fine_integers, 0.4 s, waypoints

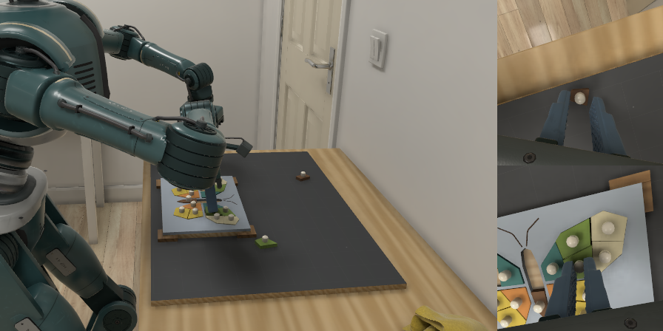R 375 -50 52, 14 13 -98, 4 -99 -12, 10. L 385 340 47, 9 18 -98, 87 -49 -1, 24. Base. Camera 281 -1110 571, 15 92 -37, 99 -14 4
37457,-5035,5216,-30056,-474,-2206,1044,38457,33967,4692,-26047,-15250,-2509,2351,0,0,0

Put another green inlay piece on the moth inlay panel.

37190,-4770,4557,-30970,-659,-3201,0,38435,33964,3505,-26047,-15251,-2502,2351,22,-7,2
